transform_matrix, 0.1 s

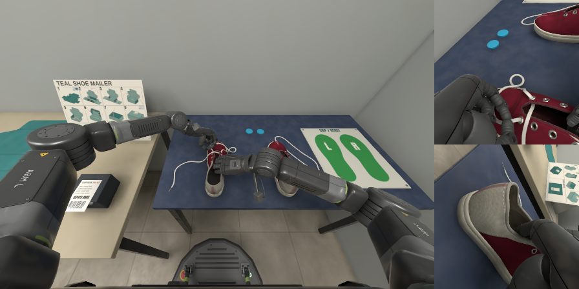R 421 -55 55, 42 -5 -91, 10 100 -1, 96, tips 15 -12 123, 21 105 124, 4 107 126, -13 107 122, -28 104 102. L 535 29 69, -30 -24 -92, -72 69 6, 0, tips 18 -39 107, 20 -51 108, 7 -44 68, -10 -42 60, -21 -40 55. Base. Head 0 46. Camera 100 0 602, 66 0 -76, 0 -100 0
right matrix: -0.902 0.096 0.420 0.421 0.084 0.995 -0.048 -0.055 -0.423 -0.008 -0.906 0.055; gripper: 0.096; thumb: 0.015 -0.012 0.123; index: 0.021 0.105 0.124; middle: 0.004 0.107 0.126; ring: -0.013 0.107 0.122; little: -0.028 0.104 0.102
left matrix: -0.626 -0.719 -0.304 0.535 -0.681 0.693 -0.236 0.029 0.380 0.060 -0.923 0.069; gripper: 0.000; thumb: 0.018 -0.039 0.107; index: 0.020 -0.051 0.108; middle: 0.007 -0.044 0.068; ring: -0.010 -0.042 0.060; little: -0.021 -0.040 0.055
base: 0.000 0.000 0.000
head: -0.001 0.800

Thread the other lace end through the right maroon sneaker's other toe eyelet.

right matrix: -0.902 0.097 0.420 0.422 0.084 0.995 -0.049 -0.055 -0.423 -0.009 -0.906 0.055; thumb: 0.016 -0.012 0.123; middle: 0.003 0.106 0.125
left matrix: -0.679 -0.702 -0.216 0.530 -0.692 0.710 -0.132 0.024 0.246 0.060 -0.967 0.068; thumb: 0.018 -0.042 0.106; index: 0.020 -0.048 0.106; little: -0.021 -0.040 0.054
